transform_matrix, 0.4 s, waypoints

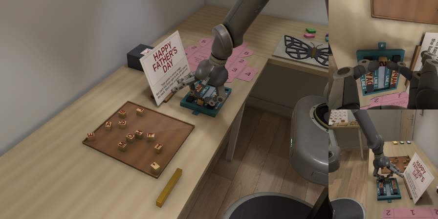R 473 -152 48, 23 -3 -97, 96 -14 23, 16, tips 0 -21 158, 30 106 171, 0 18 161, -30 113 167. Camera 294 713 697, 28 -73 -63, -93 -36 0
matrix: 0.145 0.964 0.225 0.473 0.990 -0.141 -0.031 -0.152 0.002 0.227 -0.974 0.048; gripper: 0.016; thumb: 0.000 -0.021 0.158; index: 0.030 0.106 0.171; middle: 0.000 0.018 0.161; ring: -0.030 0.113 0.167

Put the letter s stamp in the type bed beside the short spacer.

matrix: 0.145 0.982 0.120 0.476 0.989 -0.144 -0.018 -0.152 0.000 0.121 -0.993 0.043; gripper: 0.001; thumb: 0.000 -0.019 0.157; middle: 0.000 0.014 0.159; ring: -0.030 0.114 0.167
